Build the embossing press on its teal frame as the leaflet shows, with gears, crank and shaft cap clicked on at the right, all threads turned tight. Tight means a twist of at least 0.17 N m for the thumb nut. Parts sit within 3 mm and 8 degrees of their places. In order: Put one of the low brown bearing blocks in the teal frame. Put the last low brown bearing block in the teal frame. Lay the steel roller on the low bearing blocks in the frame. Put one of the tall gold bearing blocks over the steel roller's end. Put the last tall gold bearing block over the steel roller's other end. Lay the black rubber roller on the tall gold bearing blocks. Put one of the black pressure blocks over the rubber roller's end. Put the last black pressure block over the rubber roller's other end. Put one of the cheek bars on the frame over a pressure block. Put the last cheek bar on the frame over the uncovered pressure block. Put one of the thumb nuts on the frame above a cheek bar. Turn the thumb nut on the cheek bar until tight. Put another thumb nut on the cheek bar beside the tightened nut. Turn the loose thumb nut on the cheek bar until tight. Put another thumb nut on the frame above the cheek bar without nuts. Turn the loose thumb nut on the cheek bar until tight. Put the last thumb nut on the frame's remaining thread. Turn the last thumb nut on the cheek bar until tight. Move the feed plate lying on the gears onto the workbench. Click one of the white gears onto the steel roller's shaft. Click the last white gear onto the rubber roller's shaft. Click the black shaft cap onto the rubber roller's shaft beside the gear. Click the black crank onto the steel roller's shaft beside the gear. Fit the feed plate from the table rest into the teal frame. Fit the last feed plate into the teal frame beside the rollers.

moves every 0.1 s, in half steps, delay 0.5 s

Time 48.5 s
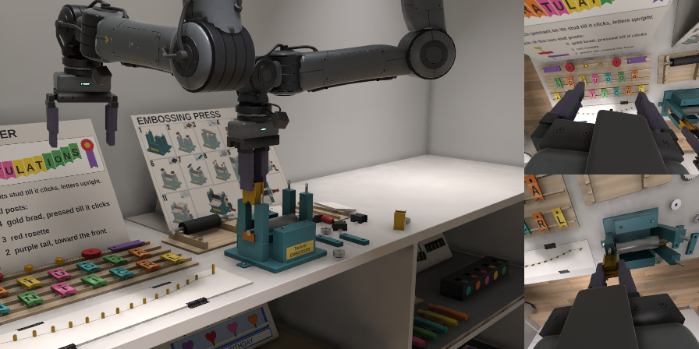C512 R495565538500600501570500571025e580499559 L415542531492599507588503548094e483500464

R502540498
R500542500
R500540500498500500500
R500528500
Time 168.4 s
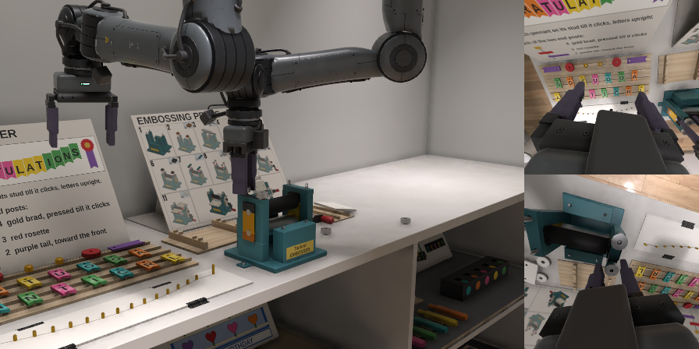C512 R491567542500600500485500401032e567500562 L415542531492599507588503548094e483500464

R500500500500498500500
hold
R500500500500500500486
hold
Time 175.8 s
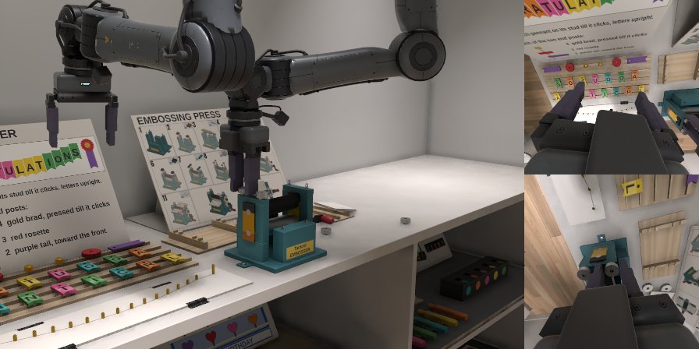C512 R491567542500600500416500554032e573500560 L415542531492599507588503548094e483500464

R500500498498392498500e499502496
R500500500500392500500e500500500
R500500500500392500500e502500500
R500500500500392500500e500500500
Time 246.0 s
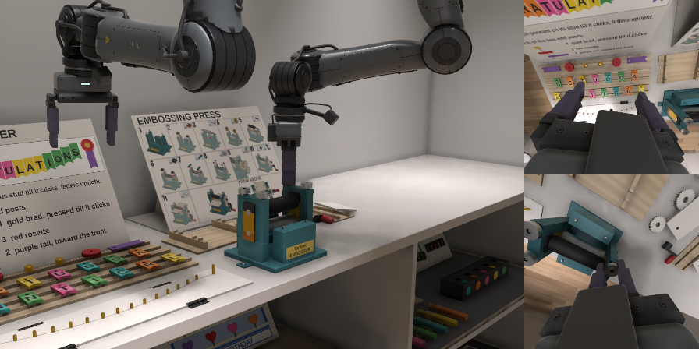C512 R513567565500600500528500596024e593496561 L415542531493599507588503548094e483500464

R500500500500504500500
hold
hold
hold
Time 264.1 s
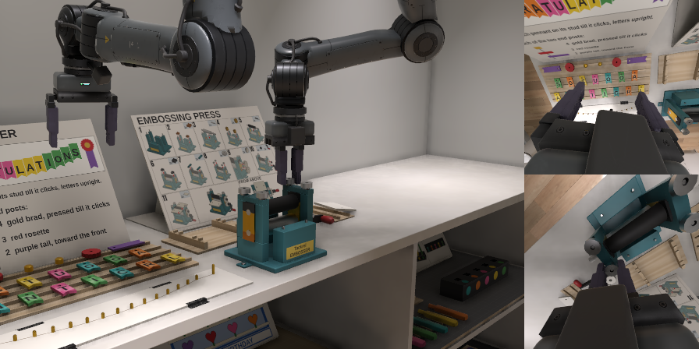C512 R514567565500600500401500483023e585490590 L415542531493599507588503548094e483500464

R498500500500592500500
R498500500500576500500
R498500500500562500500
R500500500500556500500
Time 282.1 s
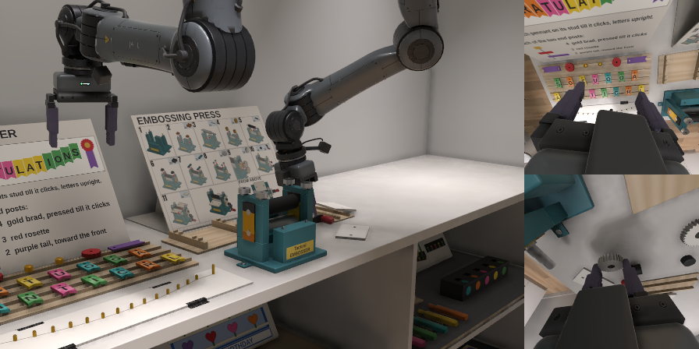C512 R527592590519598503440509579040e587492584 L415542531493599507588503548094e483500464

R490504490460504547500
R487502491460504547500
R485500491463504546500
R484498489466504540500
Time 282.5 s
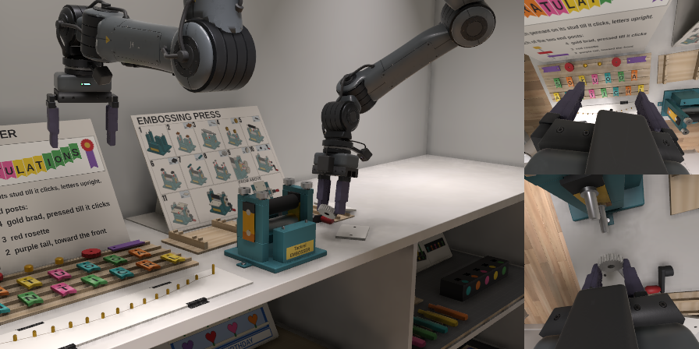C512 R537588580482594470428508569040e611479588 L415542531493599507588503548094e483500464

R479498482476502528500
R476498479489500514500
R481500480
R488500488
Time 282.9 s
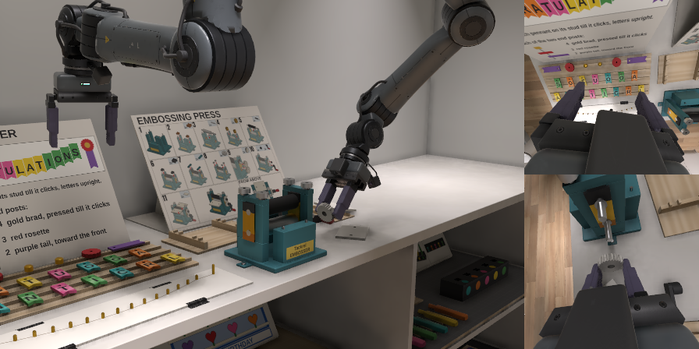C512 R535588578454573449428503569040e608481588 L415542531493599507588503548094e483500464

R495500495
R498500498
hold
hold
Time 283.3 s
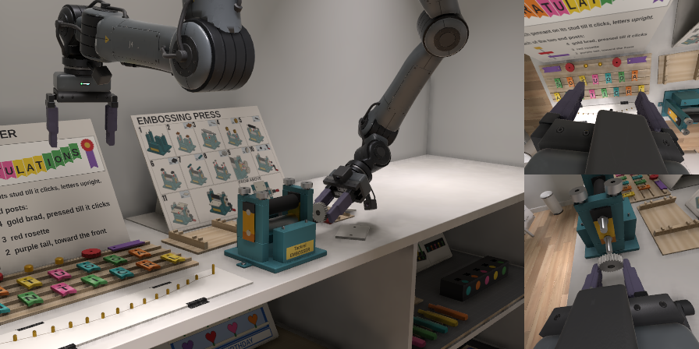C512 R531588574439550438428500570040e596487590 L415542531492599507588503548094e483500464

hold
R496502497
R493502495500502502500
R491502492
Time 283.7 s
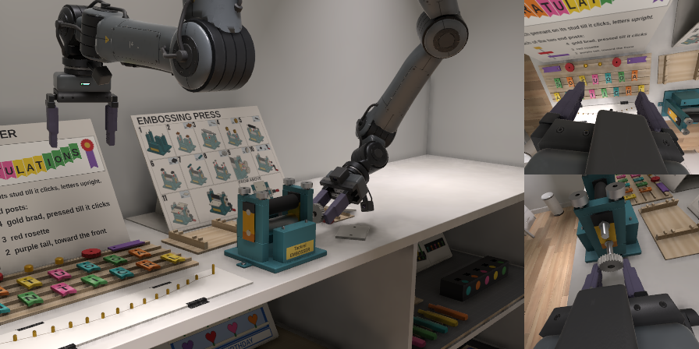C512 R530588573440550438428500570040e596487589 L415542531492599507588503548094e483500464

R494500491502500500500
R491500492
R493500493
hold
hold
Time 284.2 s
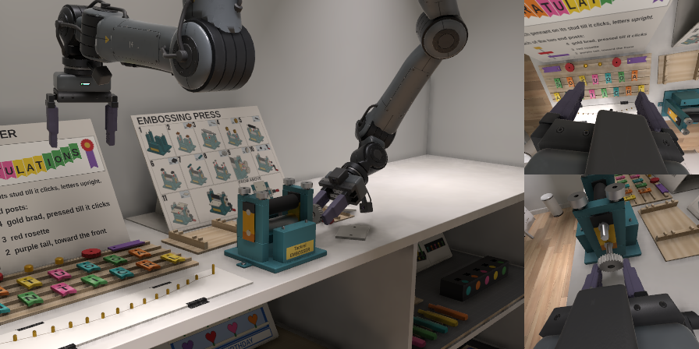C512 R528588571439550439429499570040e596487588 L415542531492599507588503548094e483500464

hold
R493500493
R485500485
R479500480
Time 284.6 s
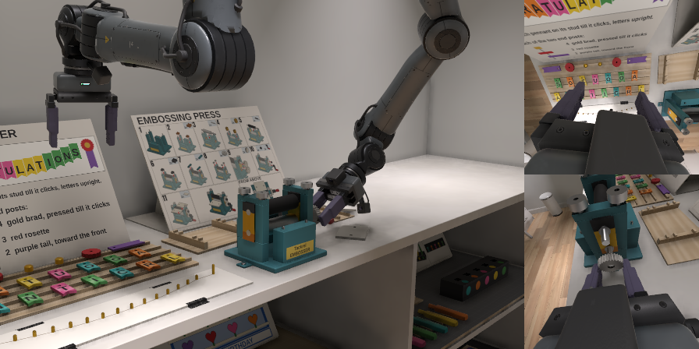C512 R527588570439550439429499570040e596488587 L415542531492599507588503548094e483500464

R479500480
R479500480
R481500480
R480500478
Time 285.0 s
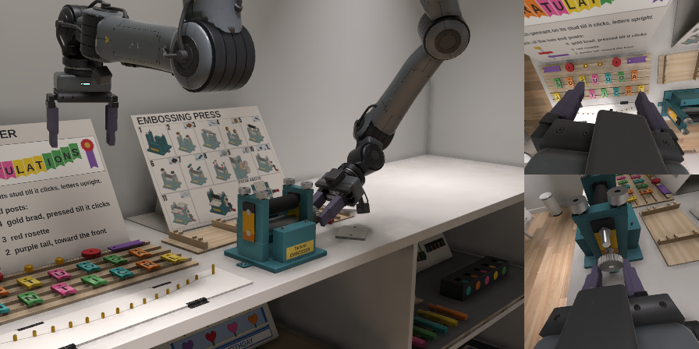C512 R526588569439550439429499570040e596488587 L415542531493599507588503548094e483500464

R473500472
R473500472
hold
R481500480
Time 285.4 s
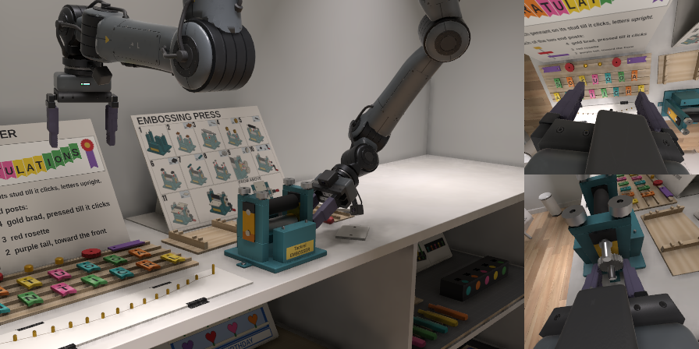C512 R522588565439551439429499570040e596489585 L415542531493599507588503548094e483500464

R488500488
R497500495
R502500502498500502515
R503500505
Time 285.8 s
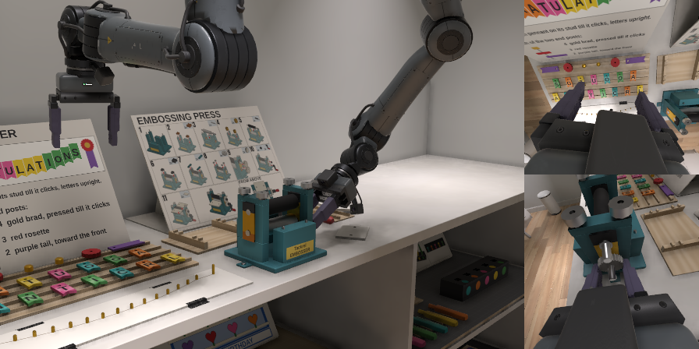C512 R522588565439552440429499570040e597489584 L416542532493599507588503548094e483500464

hold
hold
hold
hold
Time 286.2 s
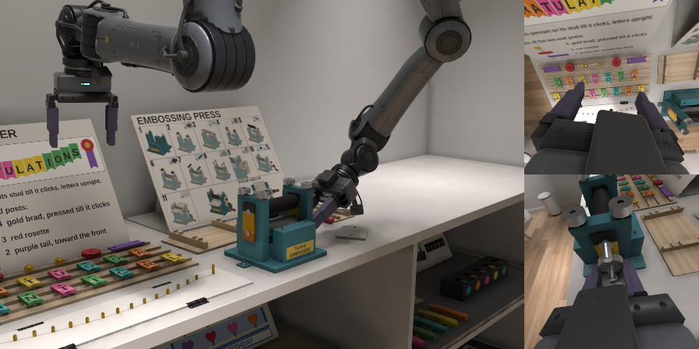C512 R522588565439551439429499570040e596489585 L415542530492599507588503548094e483500464

hold
hold
R511490508500500498500
R519482516505500495503
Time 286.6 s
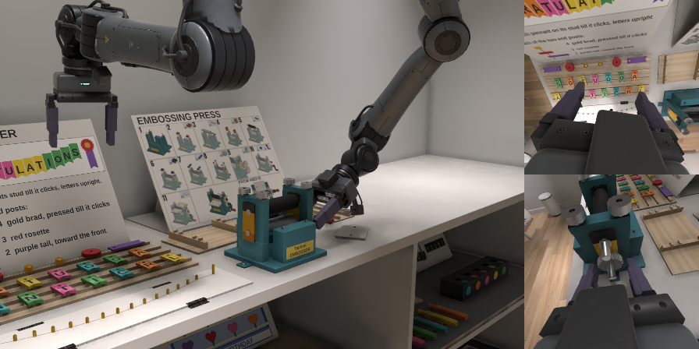C512 R522588566439550439429499570055e596489585 L415542531492599507588503548094e483500464

R519478518518498483500
R514476513528498469500e571470481
R510472510538500460500
R509472508540500459500
R506470509540500459500
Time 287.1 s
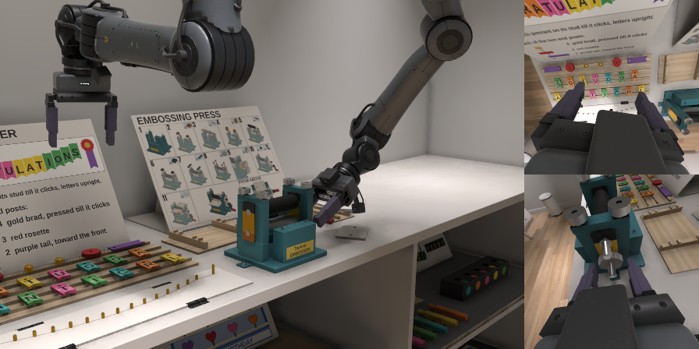C512 R525586568440553440429499570055e600487585 L415542531493599507588503548094e483500464

R504472513541500457500
R501476518541500457500
R494480531541500457500
R478496553538500460500
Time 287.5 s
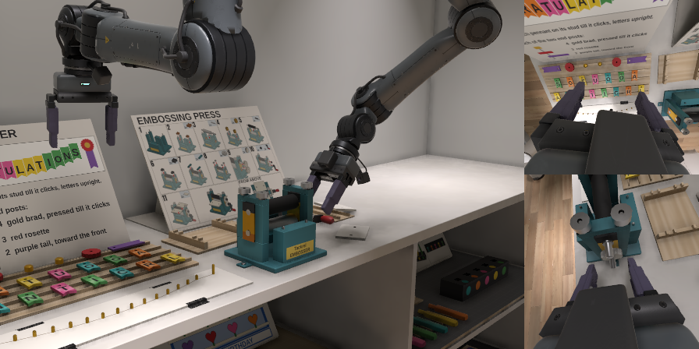C512 R527581570459581457428501570058e613480582 L415542531493599507588503548094e483500464

R455512573535502464500
R443524585531502467500
R436530592526502470500
R435532593526502472500
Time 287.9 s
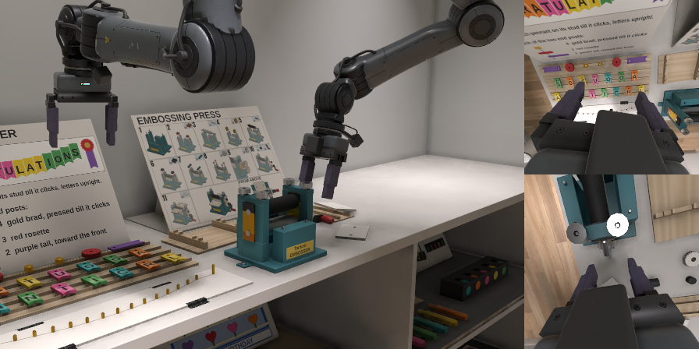C512 R528575573485597482429502570058e612481583 L415542531492599507588503548094e483500464

R436532592526502472500
R436530588525504474500
R439528584525502476500
R455528567520502481500
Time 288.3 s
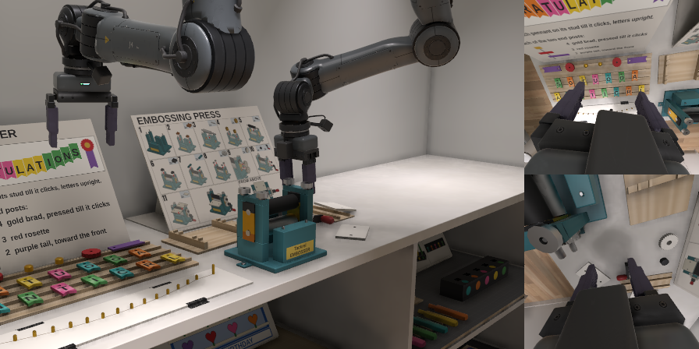C512 R516579593513599510431502573058e584493585 L415542531492599507588503548094e483500464

R469528545512500488500
R485524524507500495500
R494516509
R500510502
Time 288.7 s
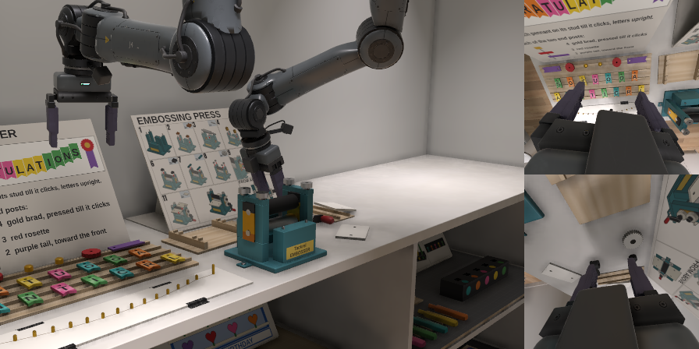C512 R503586612533590528434501575058e556491592 L415542531492599507588503548094e483500464

R500504498
hold
hold
hold
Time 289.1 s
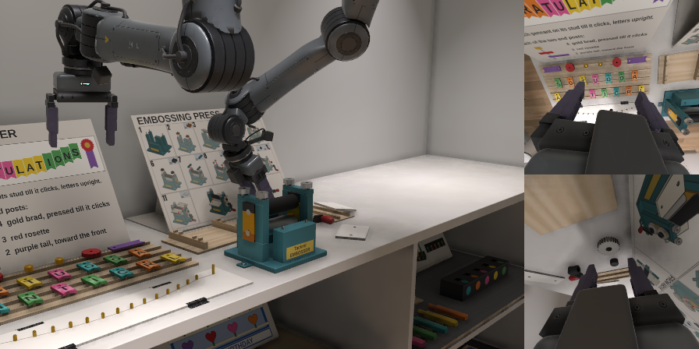C512 R499591619538586533434500576058e544488593 L415542531492599507588503548094e483500464

hold
R502512500
R502522500
R500530498
R500534500
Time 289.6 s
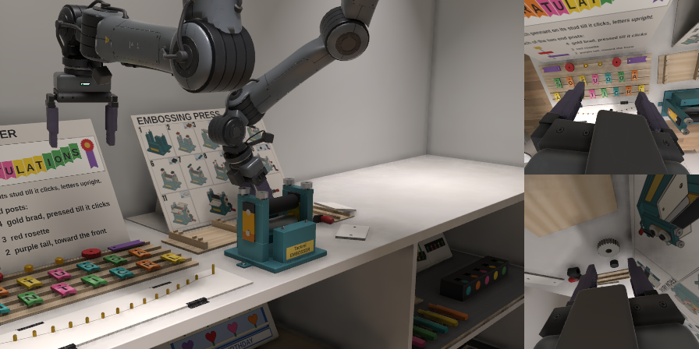C512 R499591619537587533434500575058e544488593 L415542531492599507588503548094e483500464

R500528500500498500500
R500518500
R500508500
hold
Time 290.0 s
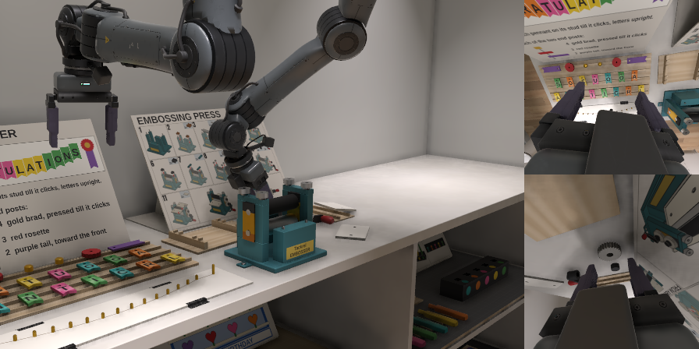C512 R499596618538587533434500575058e541488592 L415542531492599507588503548094e483500464

hold
R500500500500500500460
R500500500500500500460
R500500500500500500460
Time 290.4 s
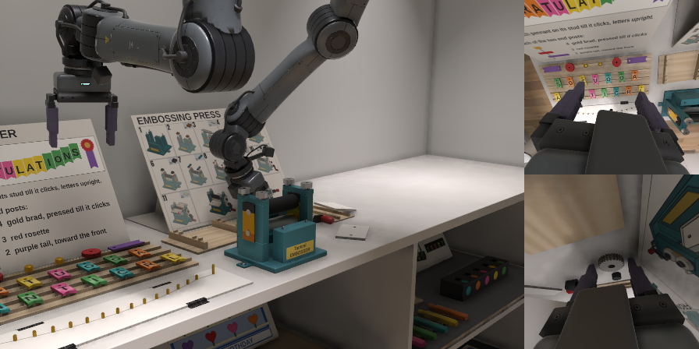C512 R499600618538587533434500575058e537487590 L415542531492599507588503548094e483500464

hold
R500500500500500500460
R500500500500500500490
R500500500500500500490
R500500500500500500490
hold
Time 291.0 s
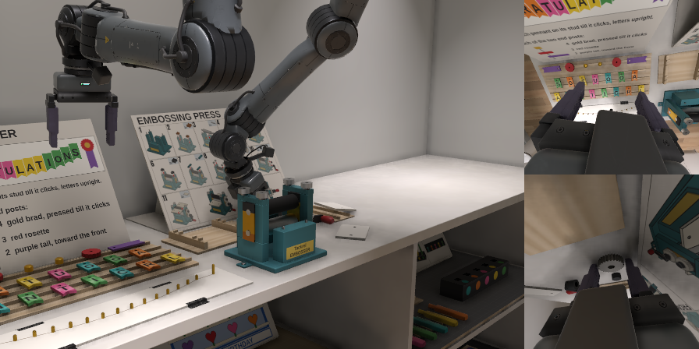C512 R499600619537587533434500575040e537487590 L415542531492599507588503548094e483500464

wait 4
R503488496498500502500
R510474488495500503500
R535470468488500510500
R556468443481498517500e628516521
R575464429475498522500e646510512
R578460421473498525500
R581458420473496525500
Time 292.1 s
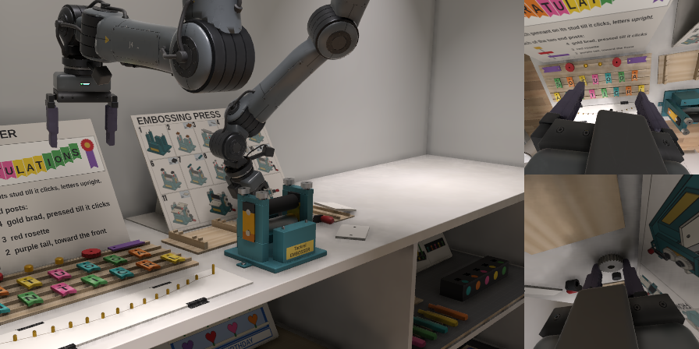C512 R499598618536587532434500575039e542488592 L415542531492599507588503548094e483500464

R581456418472496527500
R579456415470496527500
R577458419470496527500
R553472435465498534500
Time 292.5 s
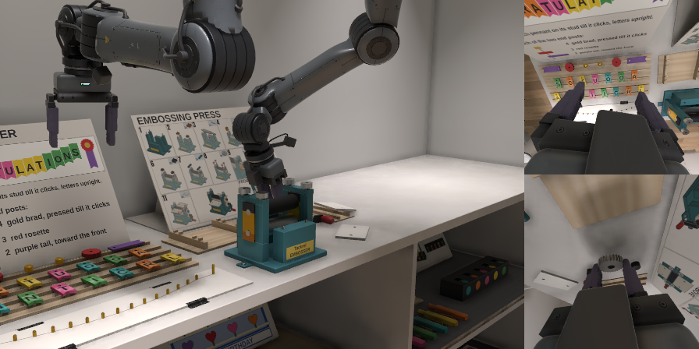C512 R512590605523595519432501574039e573490595 L415542531493599507588503548094e483501464

R527486454460500539500
R505496474457500545500
R493502484456500547500
R490502488456502549500
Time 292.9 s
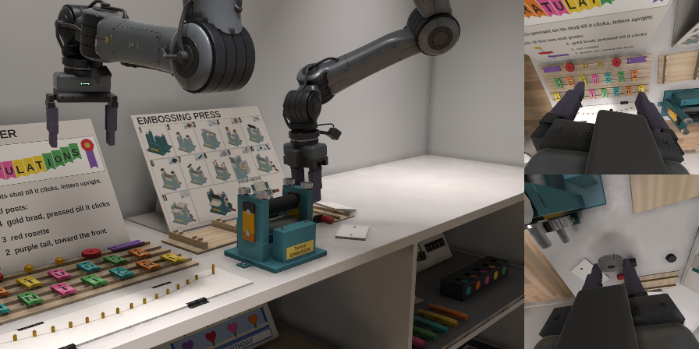C512 R530580587503600499429502571039e603480596 L415542531493599507588503548094e483501464

R490502490454502548500
R488500490454500546500
R484498487460502541500
R479498482472502529500
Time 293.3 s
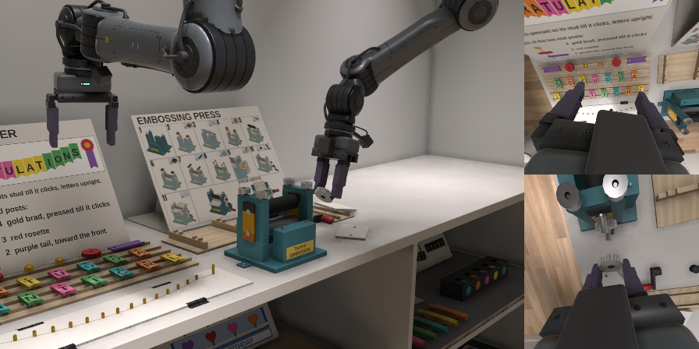C512 R535578578474592470428502569039e615470598 L415542531493599507588503548094e483501464

R476500477485500515500
R479500480
R488500488
R495500493500500500500
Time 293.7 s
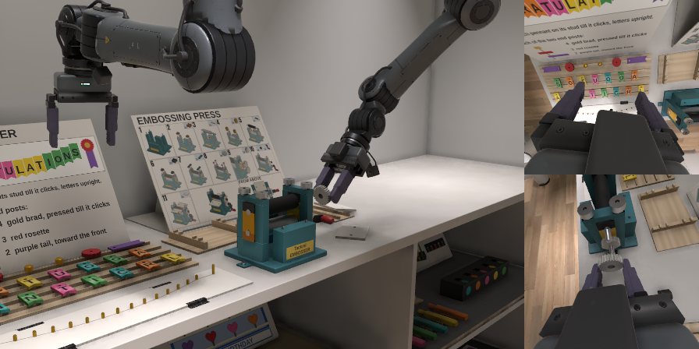C512 R532578575446562444428501570039e611475596 L415542531492599507588503548094e483501464

hold
hold
hold
R496500497
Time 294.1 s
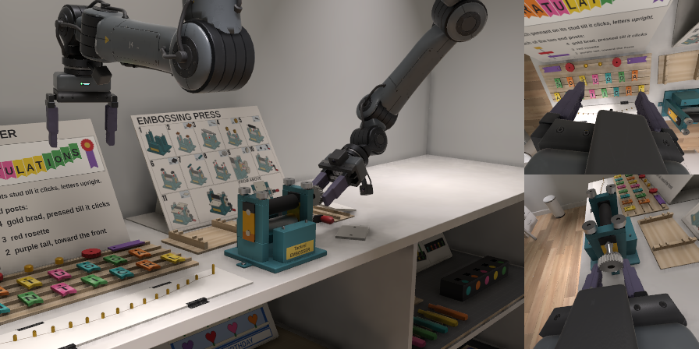C512 R528578571440550438428500570039e607478595 L415542531492599507588503548094e483500464

R493500495498500502500
R491500492
R491500492
R494500491
R494498491
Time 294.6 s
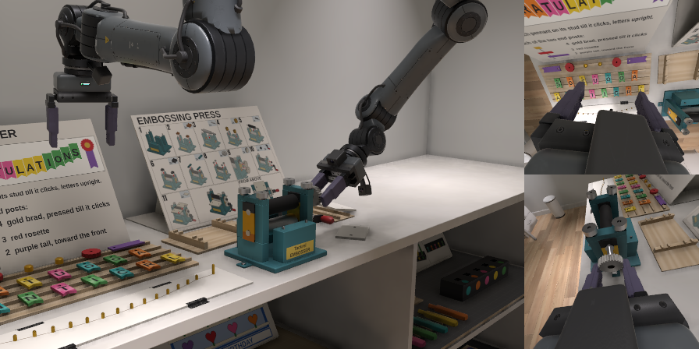C512 R527578570440550438428500570039e607478595 L415542531492599507588503548094e483500464

R495498495
hold
hold
hold
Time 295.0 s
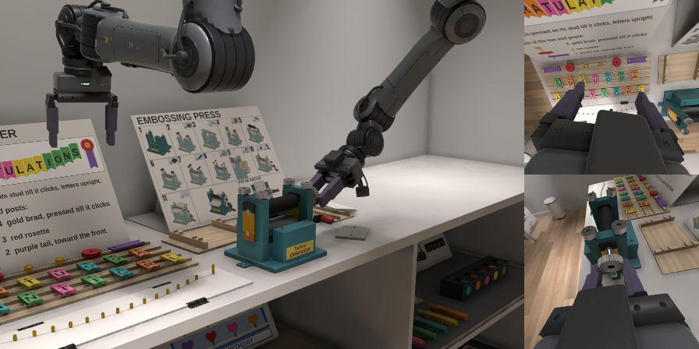C512 R526578569439549438428500570039e606479594 L415542531493599507588503548094e483501464

hold
R498500498493500493500
R497500495487500485500
R490498488488500490500
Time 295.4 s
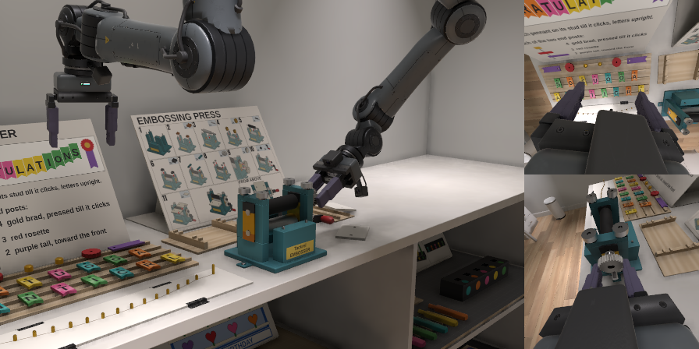C512 R525578568439549438428500570039e606479594 L415542531492599507588503548094e483501464

R483498482
R481500480
R481500480
R480498478
R475498473498500502500
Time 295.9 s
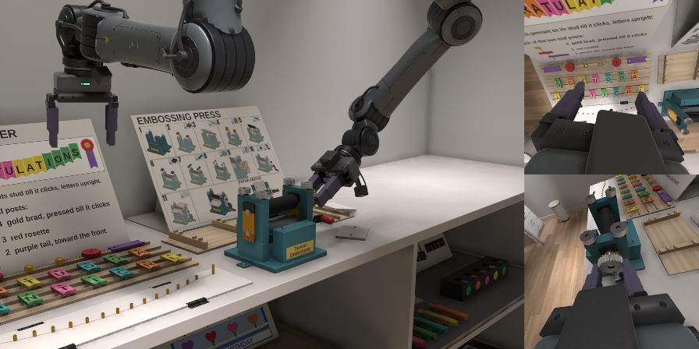C512 R524578567443549434429510570039e603481595 L415542531492599507588503548094e483501464

R473498472
R474498475
R481498480
R490498488
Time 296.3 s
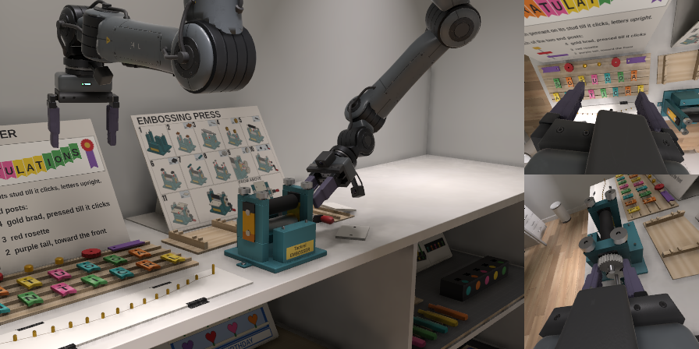C512 R522578565443550435429511570039e603481594 L416542531493599507588503548094e483500464

R497498495
R504498503498500502515
R503498505
R503498505500500502500
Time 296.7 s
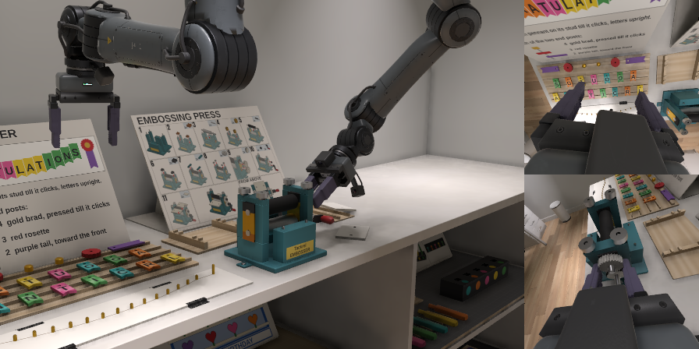C512 R522578565443551435429511570039e603482594 L416542531493599507588503548094e483501464

hold
hold
hold
hold
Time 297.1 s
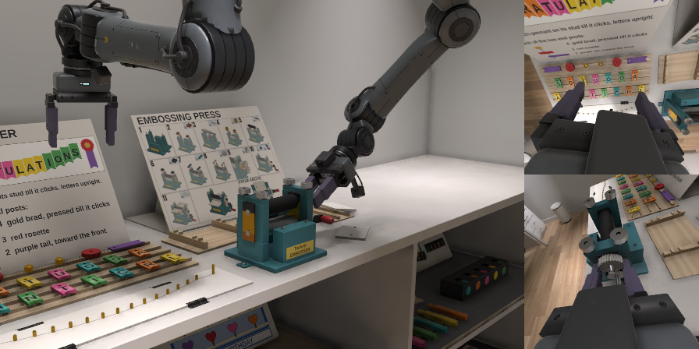C512 R522578565443550434429512570039e603481594 L415542530492599507588503548094e483501464

hold
R512492512
R522482525502500498482
R529482530513498486500
R525486527527498475500
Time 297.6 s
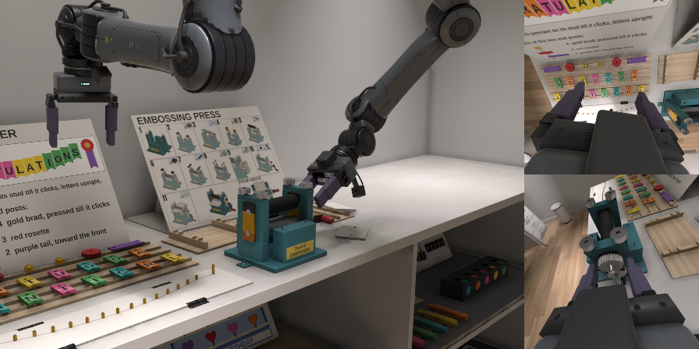C512 R523577566443549434429511570054e603481594 L415542531493599507588503548094e483500464

R519492520537498464500
R514498513542500459500
R508500510547500458500
R508500512547498456500
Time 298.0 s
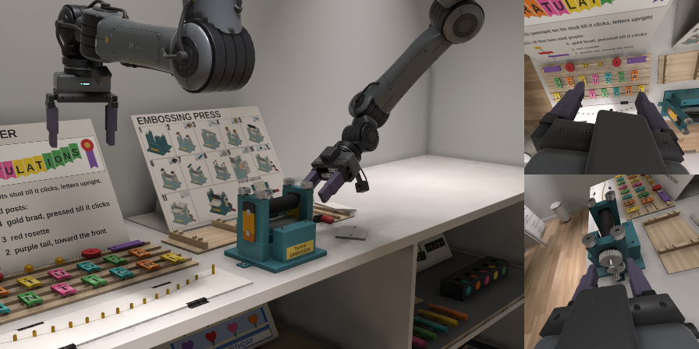C512 R527575570446555436429511570049e608477596 L415542531493599507588503548094e483500464

R509500516547498454500
R506502523545498456500
R491508545537498464500
R474518570532498472500
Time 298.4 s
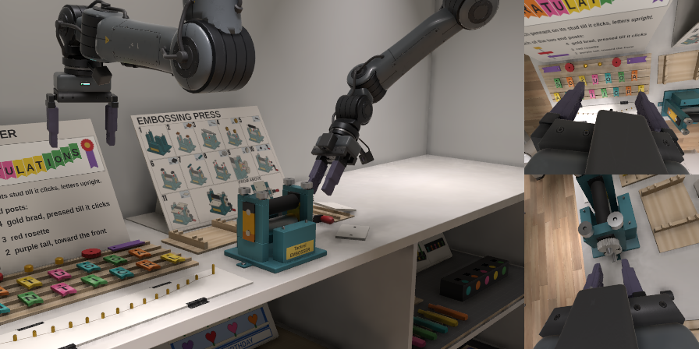C512 R530574573463581455432509572036e613471598 L415542531493599507588503548094e483501464

R463526595528500471500
R455532607528500471500
R451534615528500473500
R453532615528500473500
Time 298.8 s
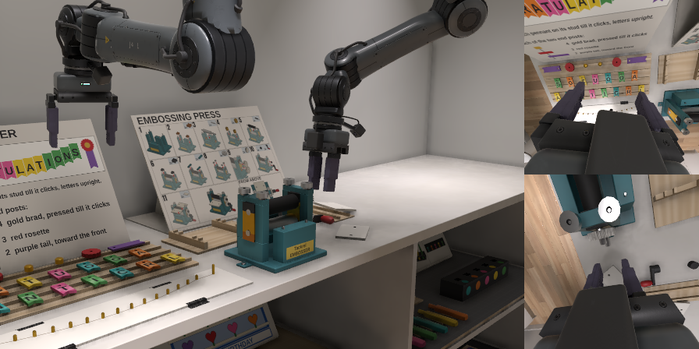C512 R531574579496599489433506574036e604478598 L415542530492599507588503548094e483501464

R453530615528498473500
R453530609528498473500
R463530587523500478500
R474528562515500485500
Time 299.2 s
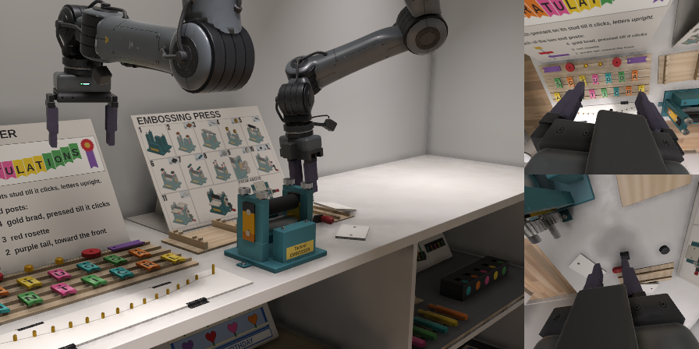C512 R522581602517598511435503576036e581486600 L415542531492599507588503548094e483501464

R487524534510500492500
R494520511
R500512500500498500500
hold
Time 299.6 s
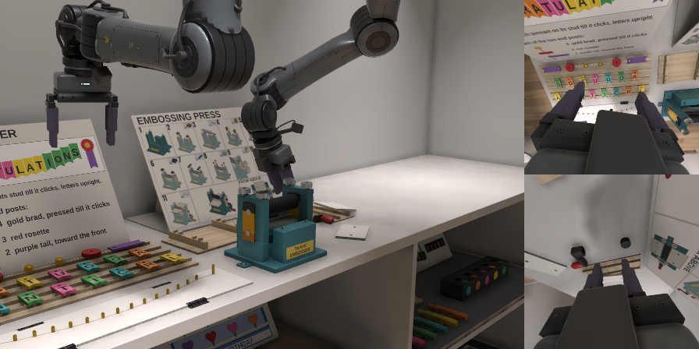C512 R512587625535589529435501576036e556486602 L415542531492599507588503548094e483500464

hold
R500512498
R503524496
R502532498
